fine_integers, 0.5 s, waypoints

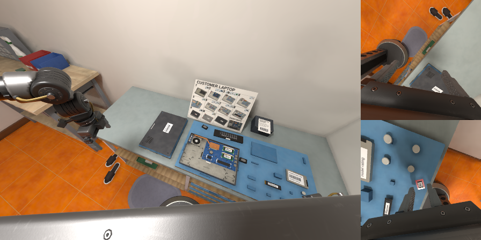R 115 -581 873, 0 0 -100, -100 -10 0, 32. L 440 339 1090, 0 0 -100, 100 0 0, 110. Base. Camera 125 -14 1582, 62 -3 -78, -5 -100 -1
11503,-58113,87312,-23255,21055,26,3201,43963,33914,109036,22206,22217,36,11000,0,0,0

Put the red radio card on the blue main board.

11613,-58379,84846,-23257,21057,38,2802,43984,33842,109056,22210,22212,30,11000,-3,-5,1
